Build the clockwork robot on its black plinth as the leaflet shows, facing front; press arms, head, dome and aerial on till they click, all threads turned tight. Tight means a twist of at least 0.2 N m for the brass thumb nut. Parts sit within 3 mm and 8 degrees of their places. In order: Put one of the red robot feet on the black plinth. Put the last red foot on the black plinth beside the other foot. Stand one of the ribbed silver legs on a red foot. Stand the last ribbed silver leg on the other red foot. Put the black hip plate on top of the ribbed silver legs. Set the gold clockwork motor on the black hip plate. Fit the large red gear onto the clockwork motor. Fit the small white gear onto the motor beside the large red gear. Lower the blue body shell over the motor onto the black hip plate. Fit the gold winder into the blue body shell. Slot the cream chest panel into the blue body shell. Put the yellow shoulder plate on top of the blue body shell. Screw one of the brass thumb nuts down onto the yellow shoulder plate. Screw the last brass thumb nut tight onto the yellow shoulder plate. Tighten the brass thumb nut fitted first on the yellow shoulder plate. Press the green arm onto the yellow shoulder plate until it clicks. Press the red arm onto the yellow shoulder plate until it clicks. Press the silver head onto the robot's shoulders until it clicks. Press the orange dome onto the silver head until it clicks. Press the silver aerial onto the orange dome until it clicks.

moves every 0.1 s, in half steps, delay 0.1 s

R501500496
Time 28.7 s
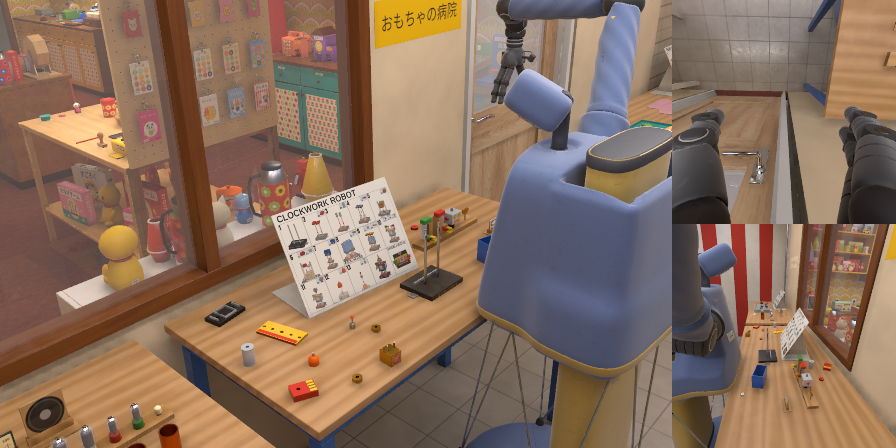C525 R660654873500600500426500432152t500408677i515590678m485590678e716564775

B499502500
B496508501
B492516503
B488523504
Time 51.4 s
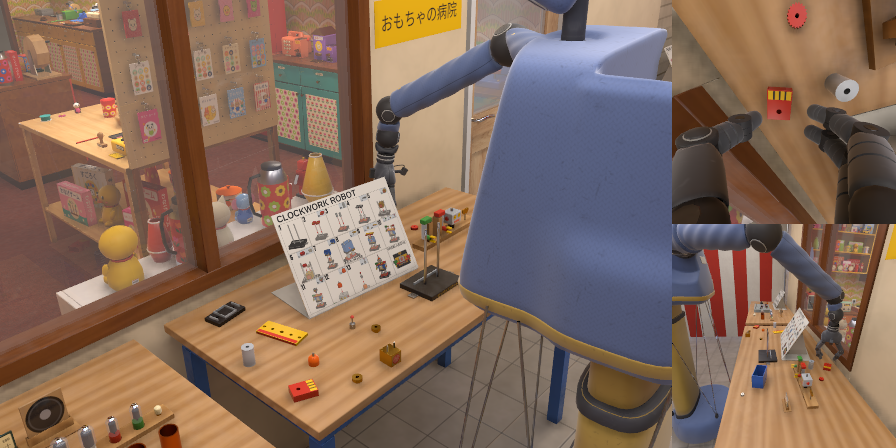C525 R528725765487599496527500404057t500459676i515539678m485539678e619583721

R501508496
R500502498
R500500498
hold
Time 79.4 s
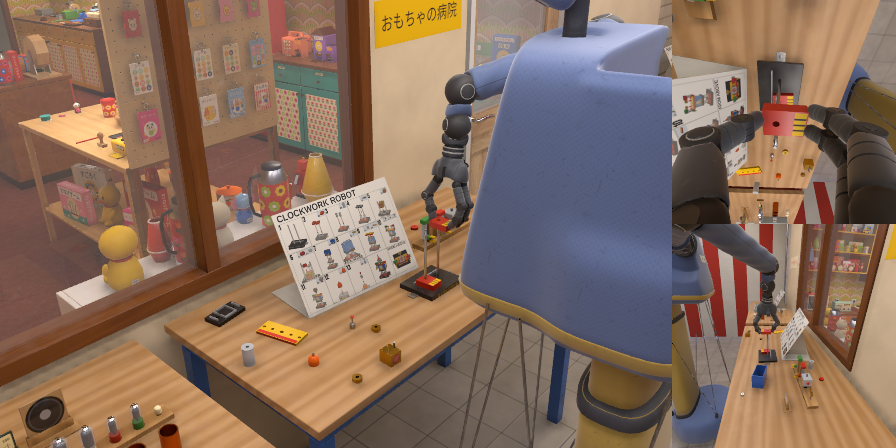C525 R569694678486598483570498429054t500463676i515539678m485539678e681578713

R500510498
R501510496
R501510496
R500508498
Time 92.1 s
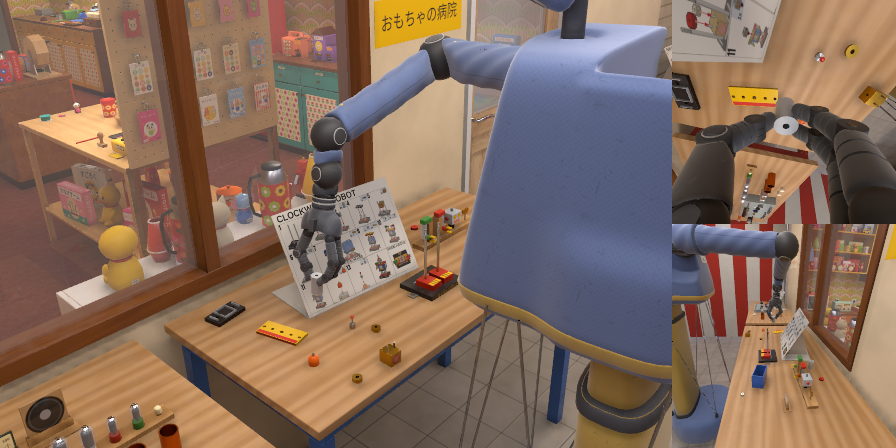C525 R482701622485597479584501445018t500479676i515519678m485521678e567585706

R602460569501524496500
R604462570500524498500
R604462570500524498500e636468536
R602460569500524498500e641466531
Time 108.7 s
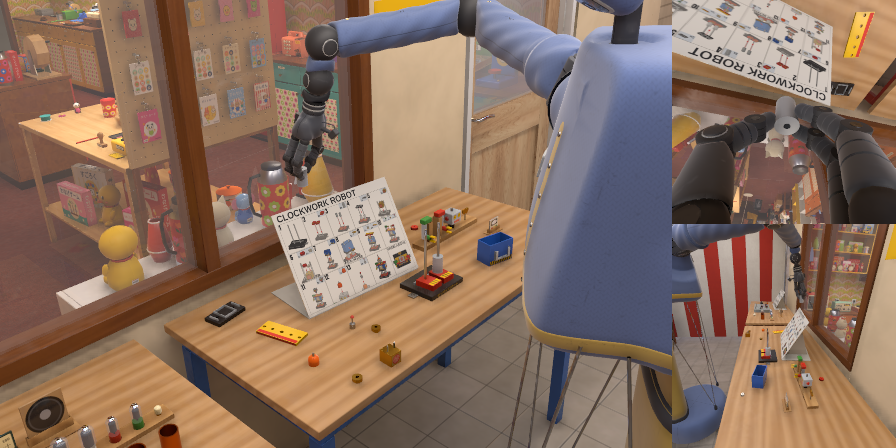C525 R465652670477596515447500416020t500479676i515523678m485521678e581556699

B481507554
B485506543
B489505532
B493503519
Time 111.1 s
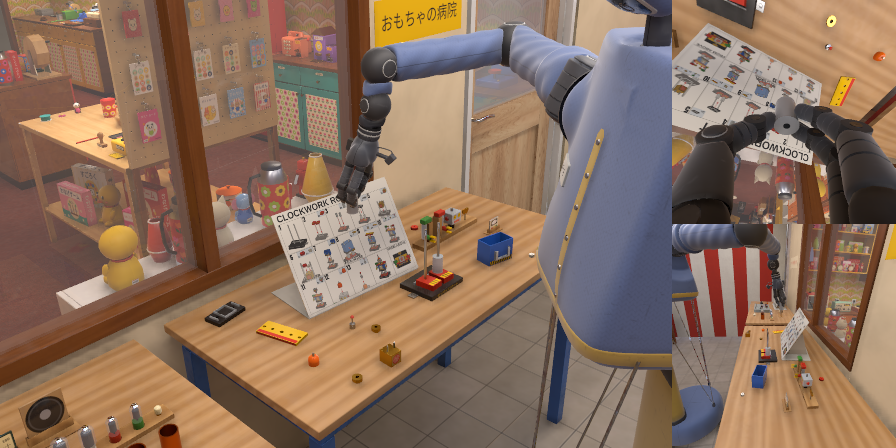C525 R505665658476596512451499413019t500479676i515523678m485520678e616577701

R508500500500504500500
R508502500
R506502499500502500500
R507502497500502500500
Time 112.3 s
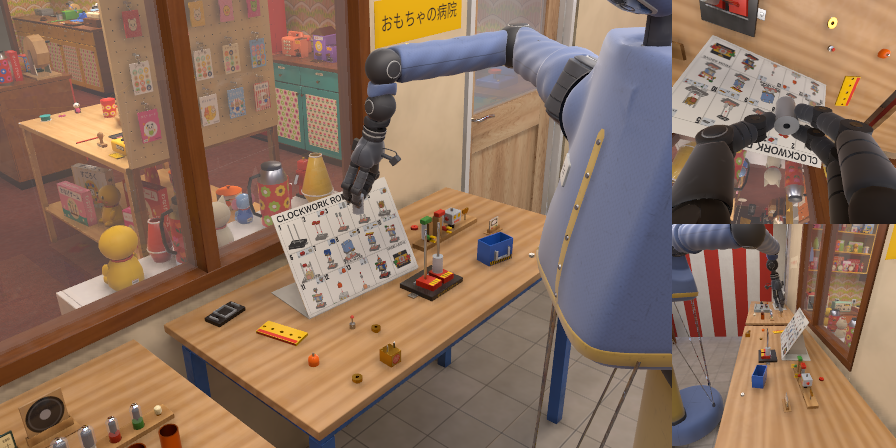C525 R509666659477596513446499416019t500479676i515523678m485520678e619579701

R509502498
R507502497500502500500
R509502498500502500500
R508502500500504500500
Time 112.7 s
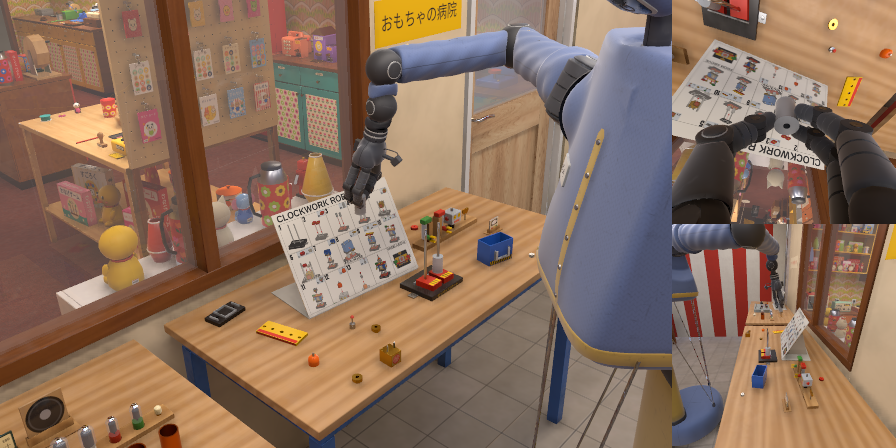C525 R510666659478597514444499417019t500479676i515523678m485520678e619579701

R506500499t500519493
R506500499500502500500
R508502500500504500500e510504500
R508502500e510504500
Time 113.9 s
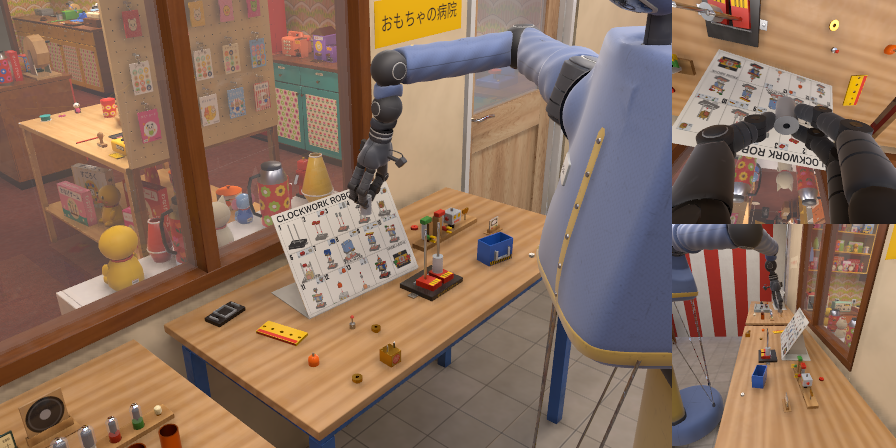C525 R514667660479597515438499421019t500479676i515523678m485520678e623579701

R508502500500504498500
R508502500
R509502498500504500500
R511500498500506500500
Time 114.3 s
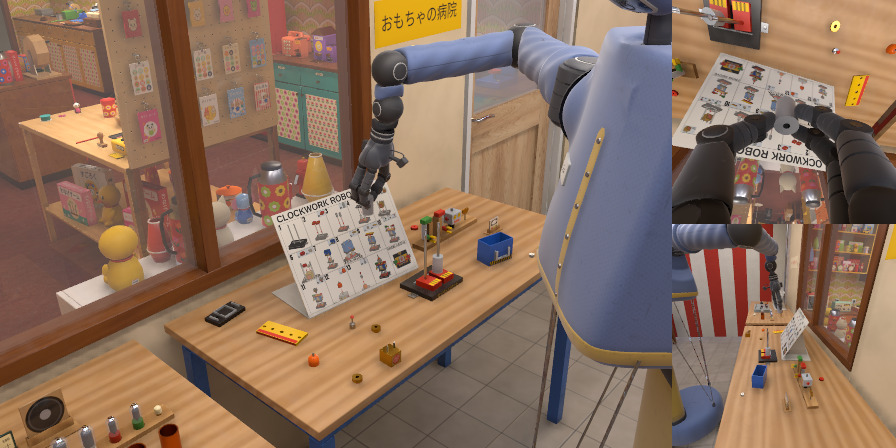C525 R516668661480597515437499423019t500479676i515523678m485520678e623579701

R522504503500512500500
R535508508500520498500
R539508508500524498500
R545510512498528498500
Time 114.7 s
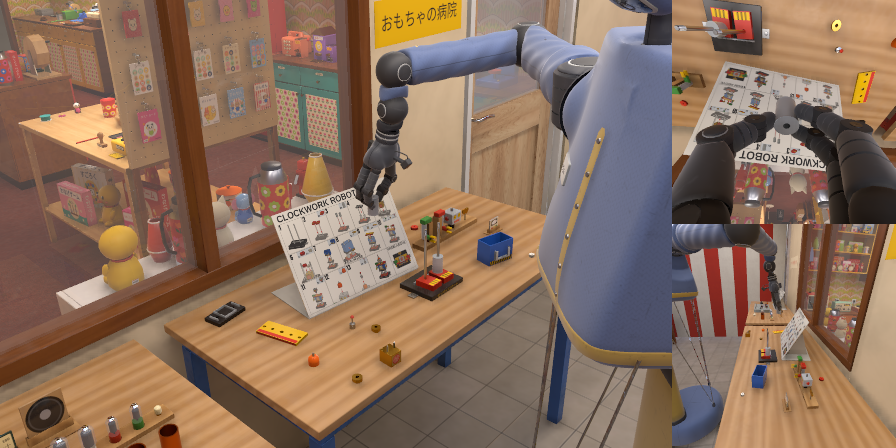C525 R520668662482597516430499428019t500479676i515523678m485520678e626578701

R556512516500536498500
R577516521500548498500
R600522528502562498500e557450494
R614528533502568498500e563444491
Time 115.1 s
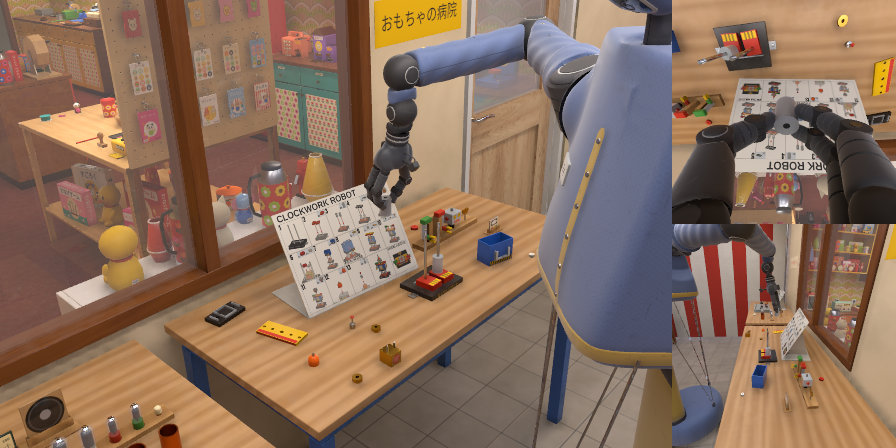C525 R533671666488597521413500451019t500479676i515523678m485520678e633572701

R614532533504566501500
R591534524504548501500
R560534517504532501500
R533532509502520500500e507480495
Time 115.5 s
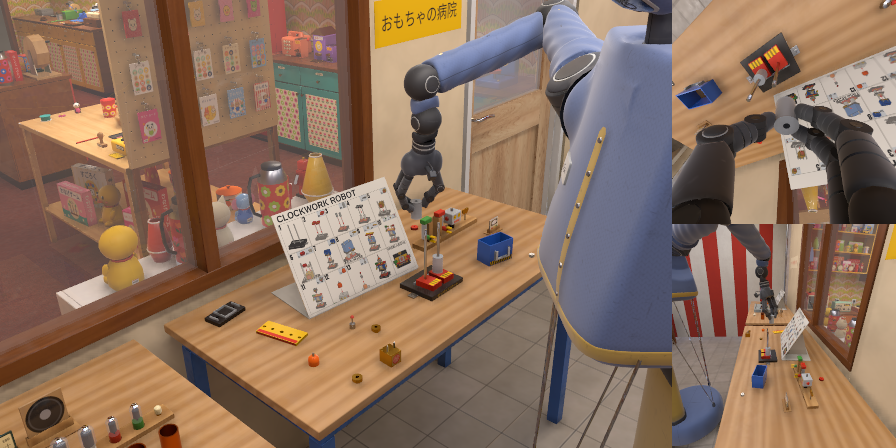C525 R552678672497596527401500487019t500479676i515523678m485520678e643563699

R516526501500510500500e495480497
R507516497e497486497
R502506498500500500500e498486498
hold
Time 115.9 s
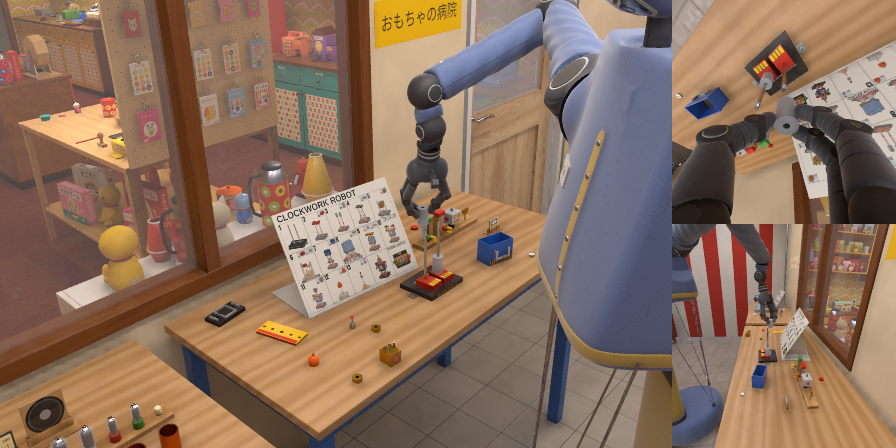C525 R555682673498596527400500492019t500479676i515523678m485520678e642560698

hold
R501500496
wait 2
R501500496
R505498485498502502500e509484498
R510498473495502503500e507468495
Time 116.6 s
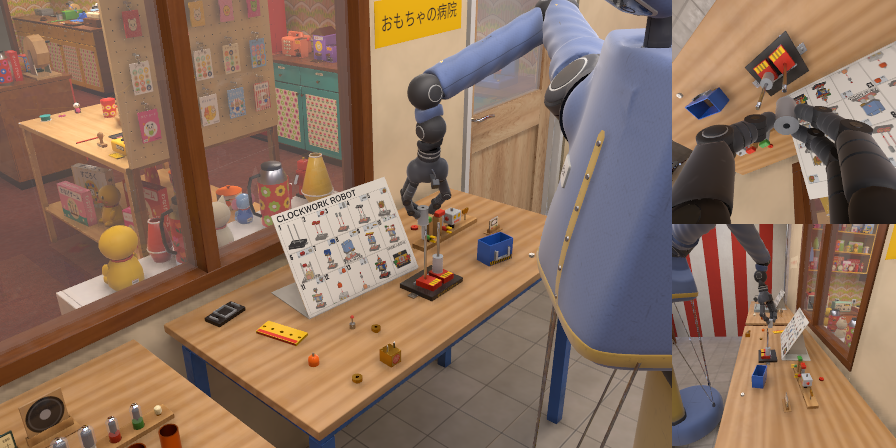C525 R555682672498596527400500492019t500479676i515523678m485520678e642559698

R510506473495500503500e509476496
R506512483
R504512493498500502500
R500510498
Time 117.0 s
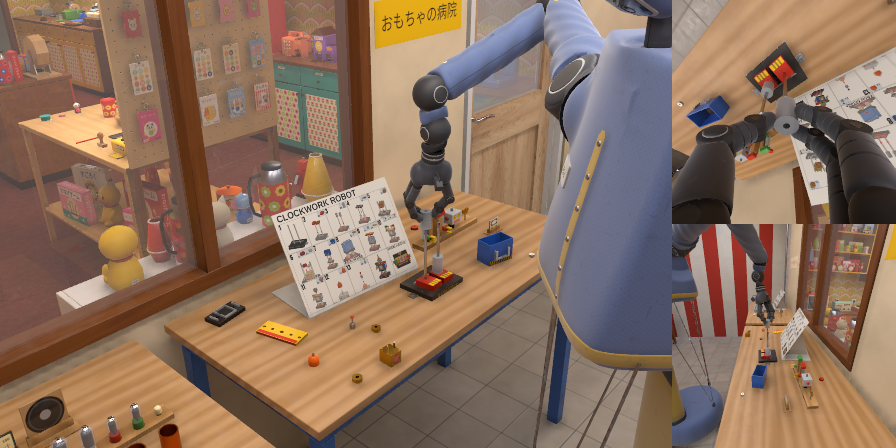C525 R556684668496597524400498492019t500479676i515523678m485520678e643556697

R500512498
R500512498
hold
hold
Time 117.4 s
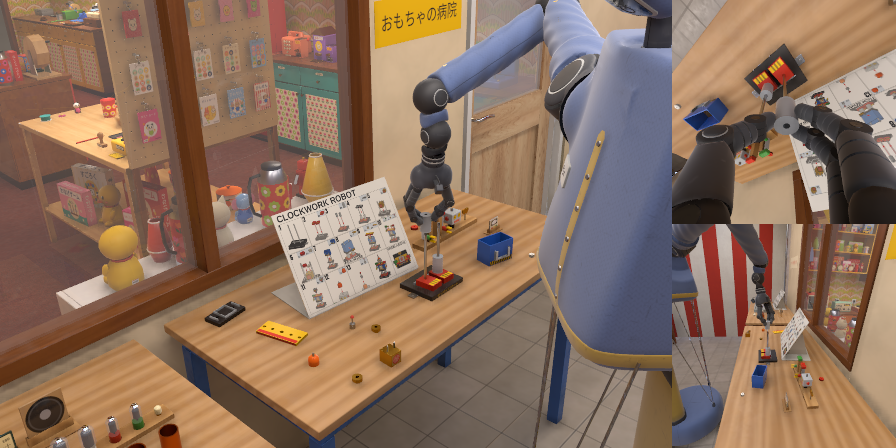C525 R556686668496597524400498493019t500479676i515523678m485520678e642557698

R502500498
hold
hold
R501504496
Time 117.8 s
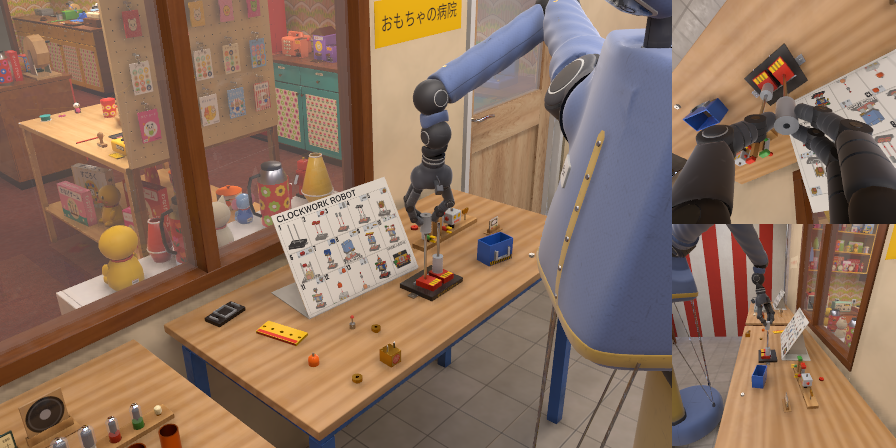C525 R556686669496597524400498493019t500479676i515523678m485520678e642557698

R501508496
R501510496
R500510498
R500510498
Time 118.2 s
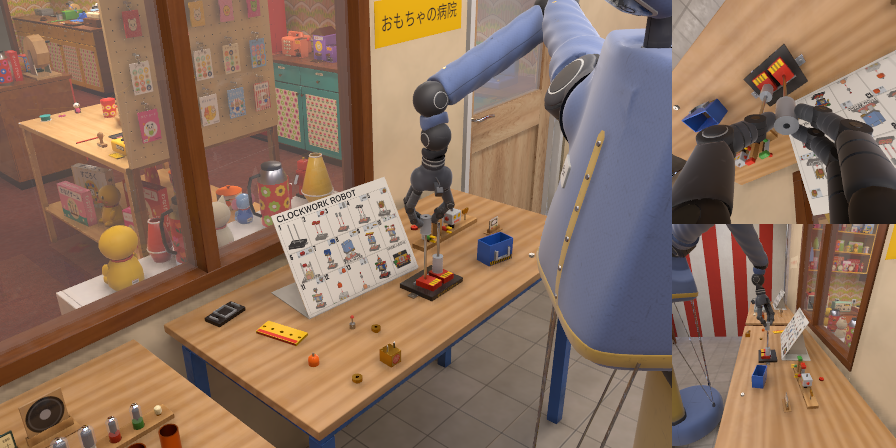C525 R556688668496597524400498493019t500479676i515523678m485520678e641558698

R503510497
R503510497
R500500498
hold
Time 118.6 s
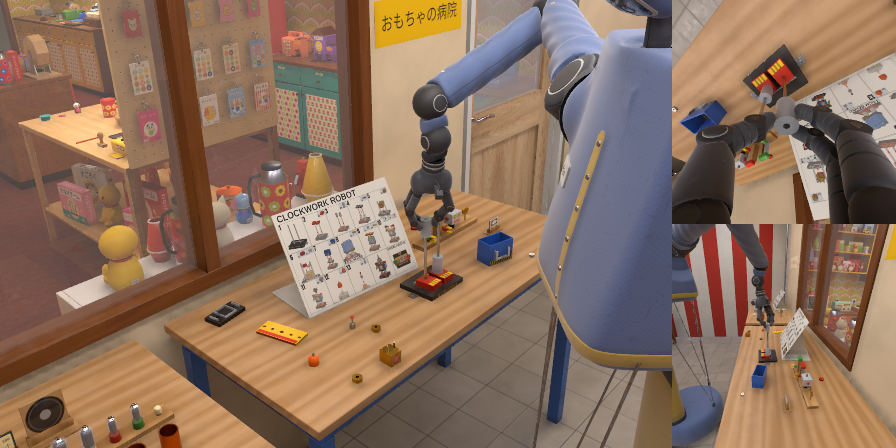C525 R556689668496597524400498493019t500479676i515522677m485520678e641558698

hold
hold
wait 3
R501502496
R498504498
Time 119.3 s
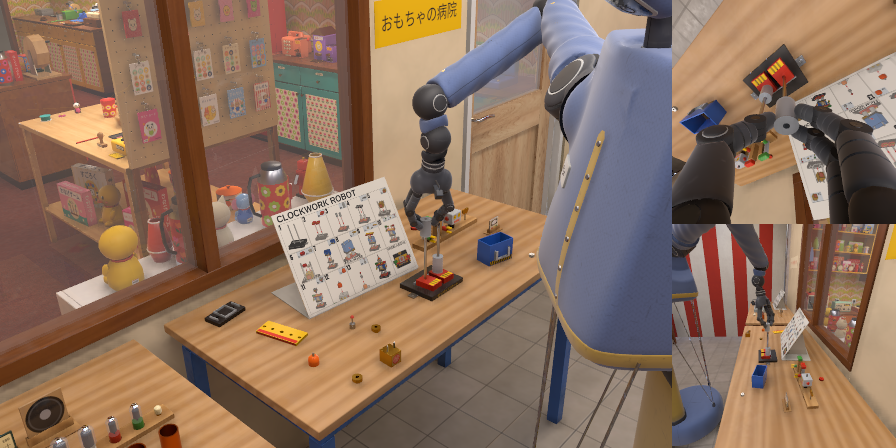C525 R556689668496597524400498493019t500479676i515522677m485520678e641558698

R498506498
R500500498
hold
hold
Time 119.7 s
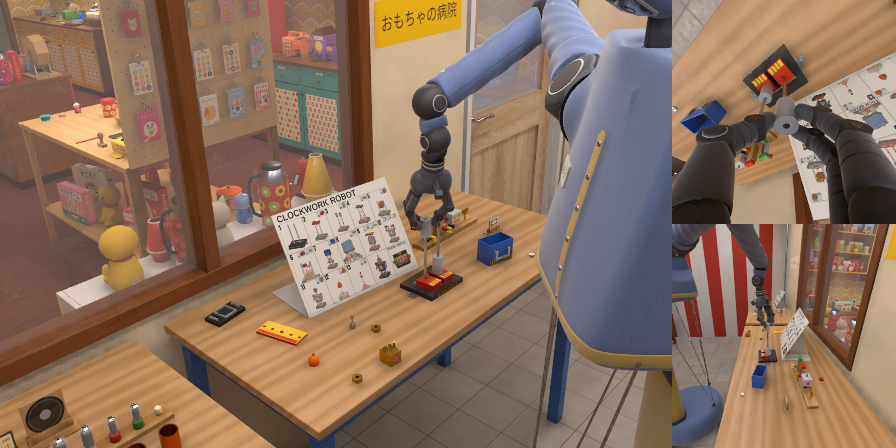C525 R556689668496597524400498493019t500479676i515522677m485520678e641558698

hold
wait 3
R501504496
R501506496
R500500498
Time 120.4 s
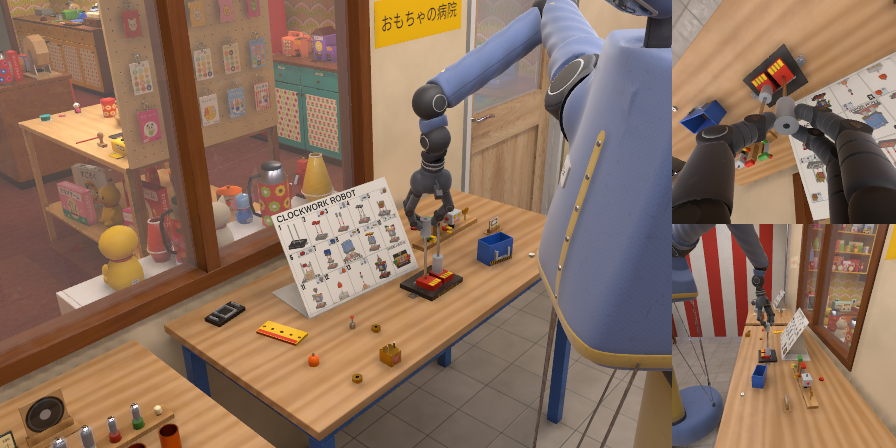C525 R556689668496597524400498493019t500479676i515522677m485520677e641558698

hold
hold
hold
hold
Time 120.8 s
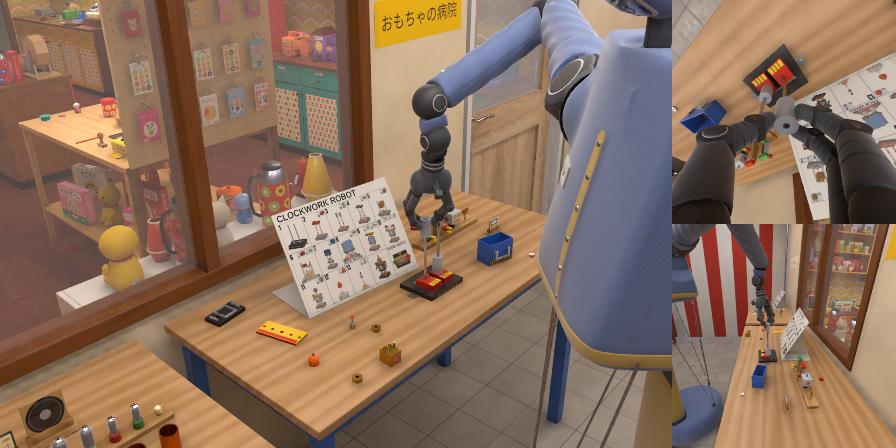C525 R556689668496597524400498493019t500479676i515522677m485520678e641558698

hold
hold
R501500496
R501498496
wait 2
R502502498
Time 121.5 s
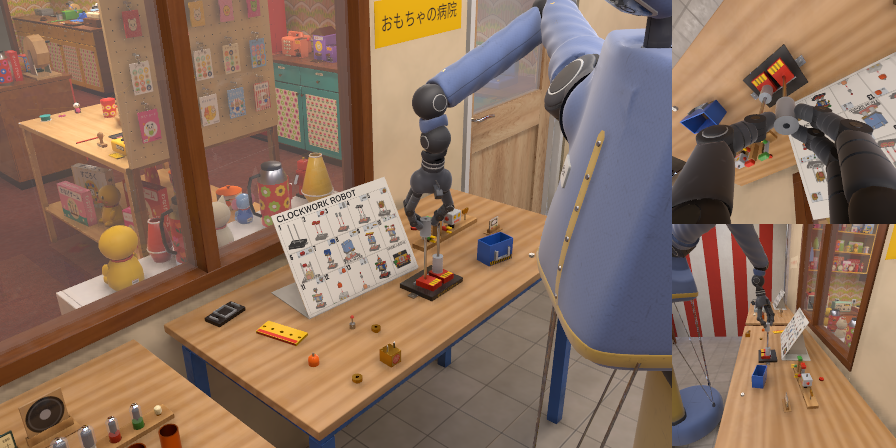C525 R556689668496597524400498493019t500479676i515522677m485520678e641558698

R502506498
R501508496
R500500498
hold
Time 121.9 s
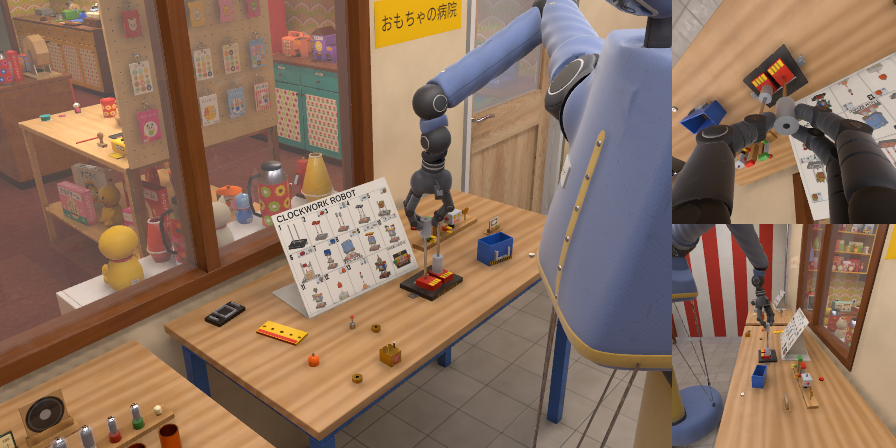C525 R556690668496597524400498493019t500479676i515522677m485520677e641558698

hold
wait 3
Ri500482493m500486495
R503500497
hold
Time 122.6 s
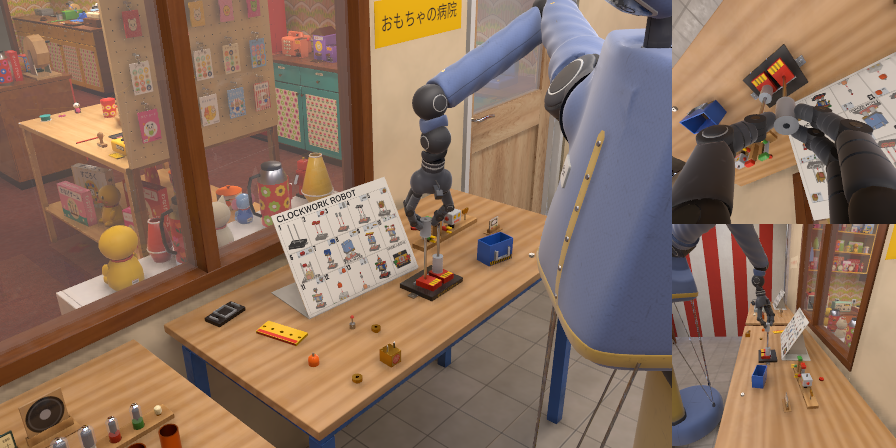C525 R556689668496597524400498493019t500479676i515522677m485520678e641558698

R502500498
hold
R502502498
R500506498
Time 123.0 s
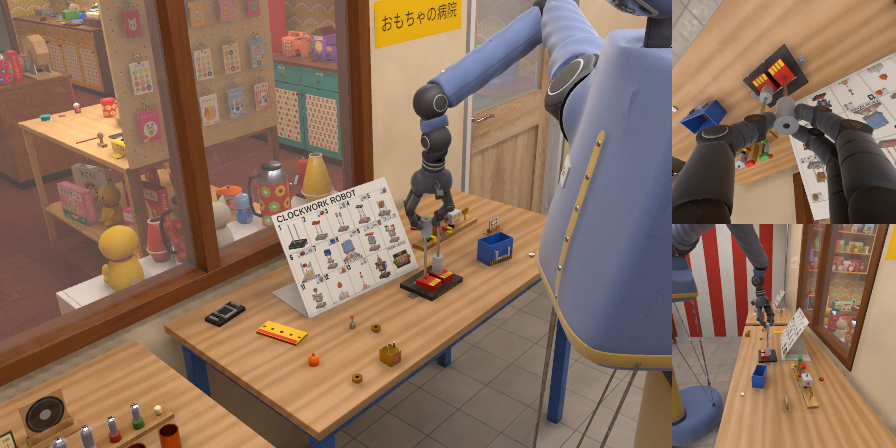C525 R556689669496597524400498493019t500479676i515522677m485520678e641558698

R500508498
R501508496
hold
hold
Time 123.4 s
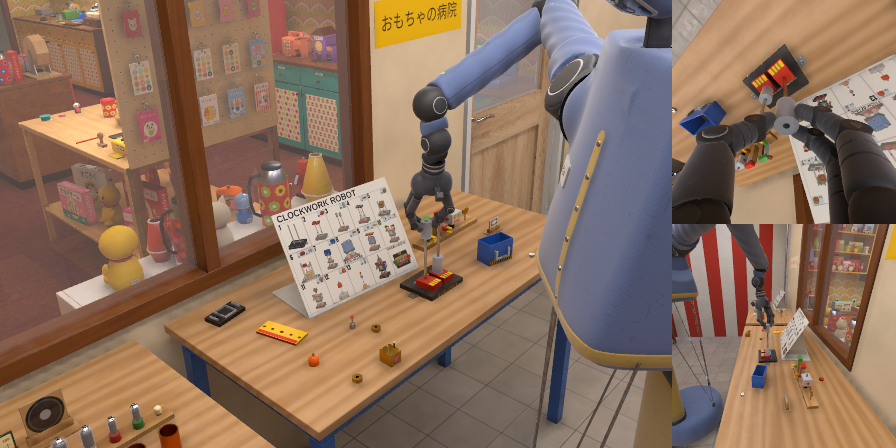C525 R556691668496597524400498493019t500479676i515522677m485520678e640558698

hold
R500520498
R500544498
R501568496
R501586496
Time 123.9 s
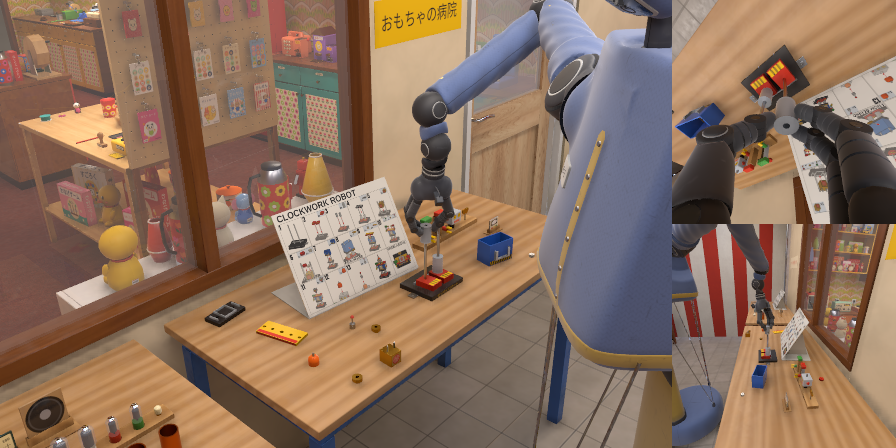C525 R556697669496597524400498493019t500479676i515522677m485520678e637562699

R501590496
R501586496
R501574496
R501558496
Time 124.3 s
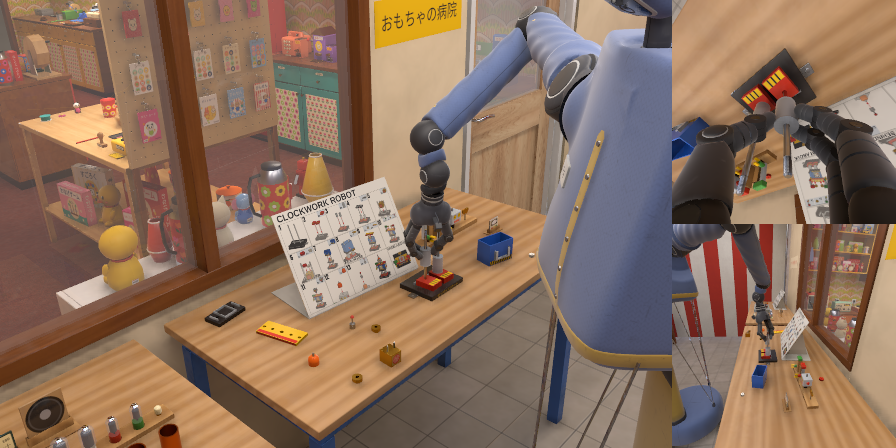C525 R556717669496597524400498493019t500479676i515522677m485520678e630572701

R501540496
R501526496
hold
R501504496
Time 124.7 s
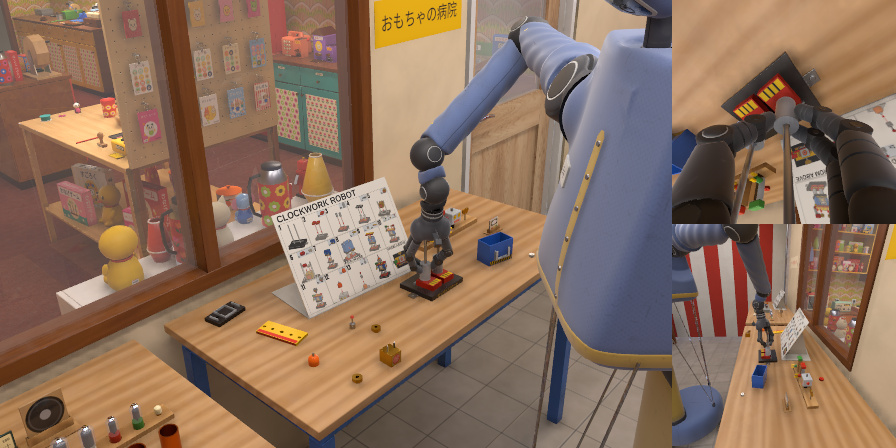C525 R556724669496597524400498493019t500479676i515522677m485520678e628575701

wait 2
R501502496t500510497i500491497m500493498
R501500496t500499500i500499500m500499500
Rt500499500i500501500m500501500
Rt500498500i500503500m500503500
Rt500497500i500504500m500504500
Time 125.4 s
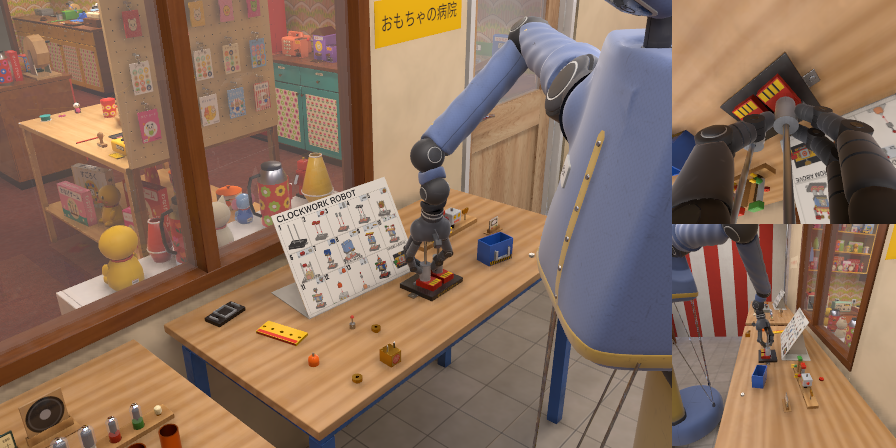C525 R556724669496597524400498492023t500477677i515524678m485521678e627575701

Rt500494500i500506500m500506500
Ri500503500
Ri500501500
R501496496
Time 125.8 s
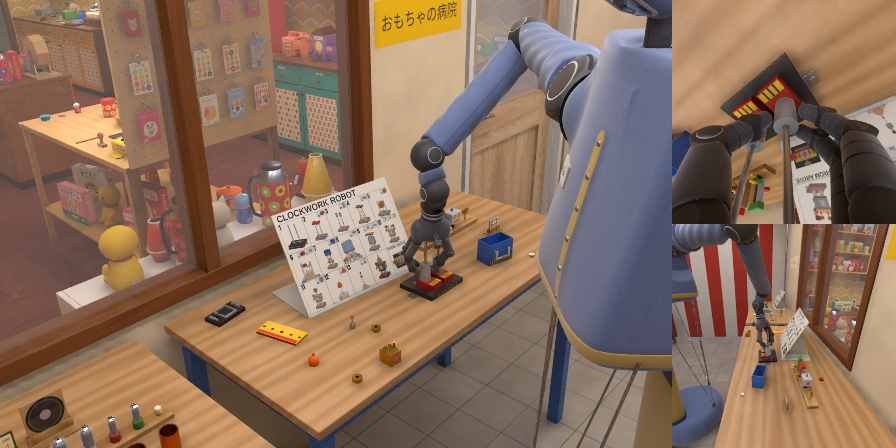C525 R556724669496597524400498492033t500471677i515528678m485527678e627575701

R501482494
R504468491
R505462489
R502466490
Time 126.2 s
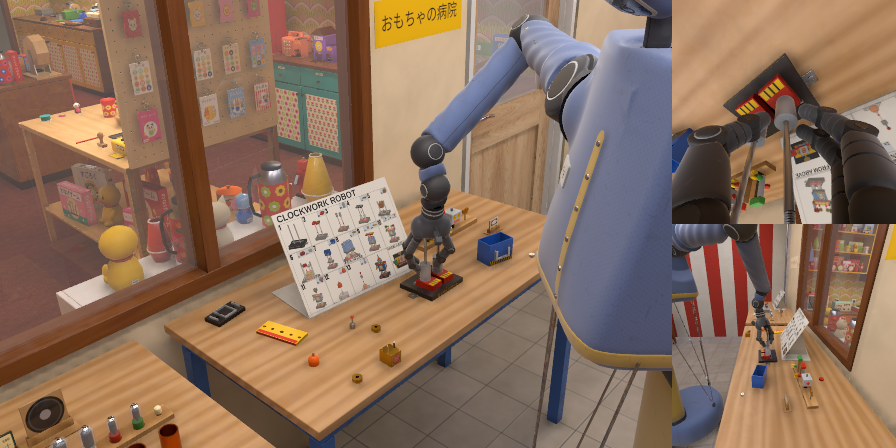C525 R556721668496597524400498493035t500470677i515528678m485528678e629573701

R501480494
hold
hold
hold
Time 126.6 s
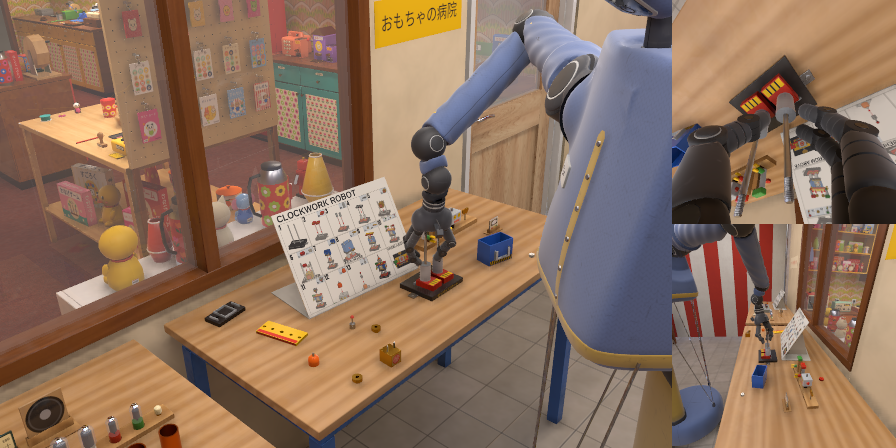C525 R557716666496597524400497493035t500470677i515528678m485528678e630571701

hold
hold
R499500496
R497502495498498500500
R495504493498496500500
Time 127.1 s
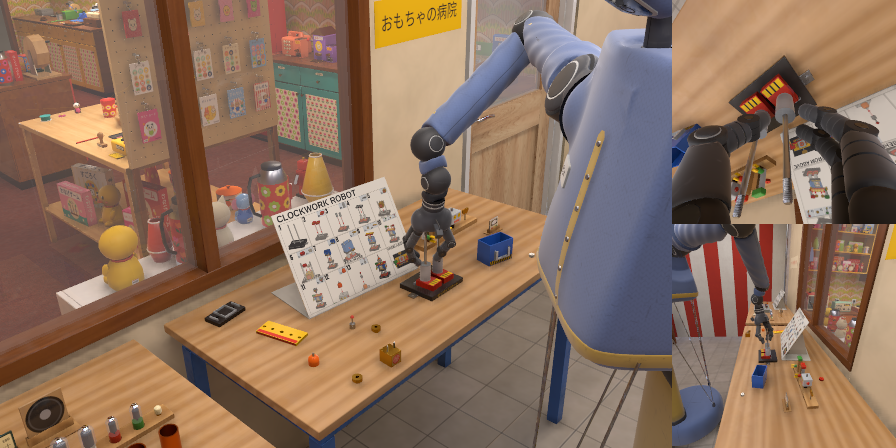C525 R556716666496597523400498492035t500470677i515528678m485528678e630571701

R494506490498494500500
R492506488498494498500
R490506488497494497500
R487508485496492499500e500516502
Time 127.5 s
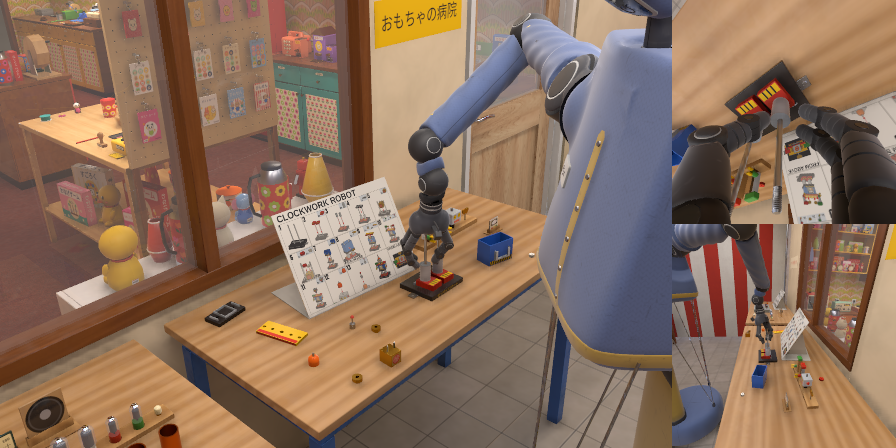C525 R554717664496598521401499487035t500470677i515528678m485528678e628573701

R483508482496490499500
R480510479496488499500
R482512480494488499500
R480510477494488499500
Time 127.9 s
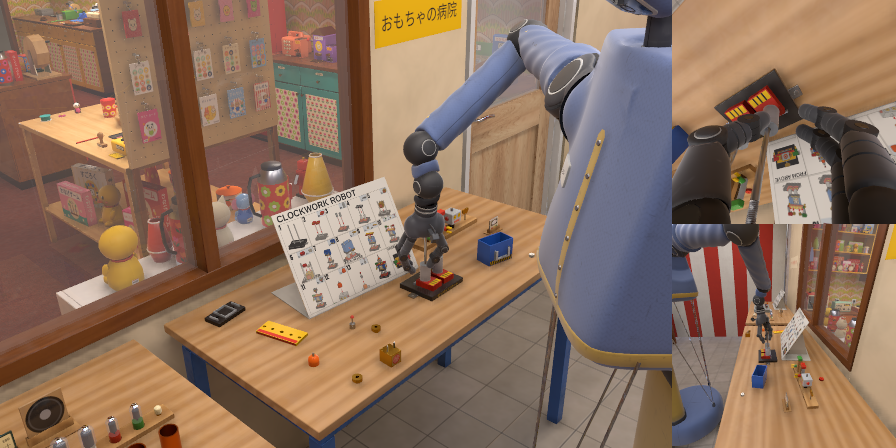C525 R551719661496598518402499480035t500470677i515528678m485528678e627577701

R477508475494486499500
R473510474494484499500
R471510473494484499500
R469508471492482498500
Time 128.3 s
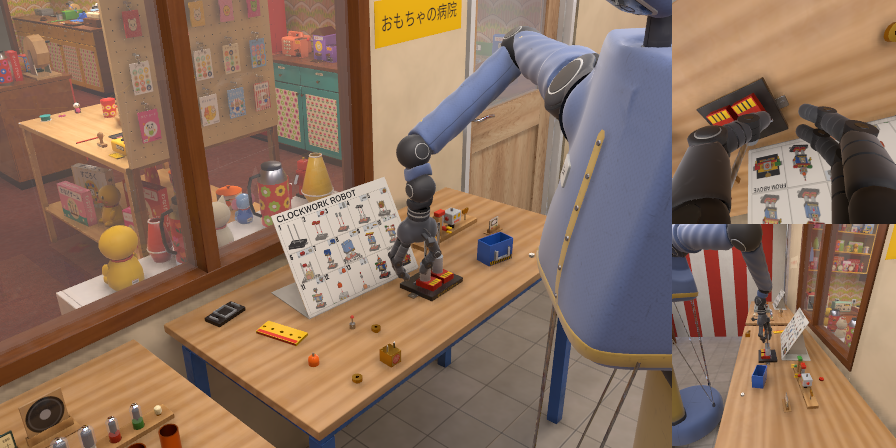C525 R544722655495599512405499468035t500470677i515528678m485528678e621582701

R468506468492480498500
R466506466494480499500
R464506466494478499500
R460506467492478498500e466518499
